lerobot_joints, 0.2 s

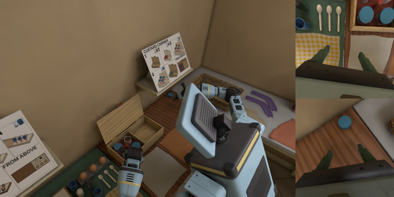R joints 125 63 -98 93 -118 64 -123, 646 -452 75, 53 -20 -82, -34 -94 1, 79. L joints 112 69 -62 126 89 -98 45, 446 315 149, 21 -4 -98, -18 -98 0, 91. Torso joints 337. Base. Camera 15 663 1141, 51 -57 -65, -75 -67 0
{"right_j1.pos": 125.1, "right_j2.pos": 63.0, "right_j3.pos": -98.3, "right_j4.pos": 92.6, "right_j5.pos": -117.8, "right_j6.pos": 63.7, "right_j7.pos": -122.8, "right_grip.pos": 72, "left_j1.pos": 111.9, "left_j2.pos": 69.4, "left_j3.pos": -62.2, "left_j4.pos": 126.3, "left_j5.pos": 89.2, "left_j6.pos": -98.1, "left_j7.pos": 45.2, "left_grip.pos": 82, "t1.pos": 337.2, "forward.pos": 0.0, "left.pos": 0.0, "turn_left.pos": 0.0}

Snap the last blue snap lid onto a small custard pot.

{"right_j1.pos": 124.7, "right_j2.pos": 61.9, "right_j3.pos": -98.2, "right_j4.pos": 90.4, "right_j5.pos": -117.6, "right_j6.pos": 63.2, "right_j7.pos": -123.2, "right_grip.pos": 72, "left_j1.pos": 111.9, "left_j2.pos": 69.4, "left_j3.pos": -62.2, "left_j4.pos": 126.3, "left_j5.pos": 89.1, "left_j6.pos": -98.1, "left_j7.pos": 45.2, "left_grip.pos": 82, "t1.pos": 337.2, "forward.pos": 0.0, "left.pos": 0.1, "turn_left.pos": 0.0}
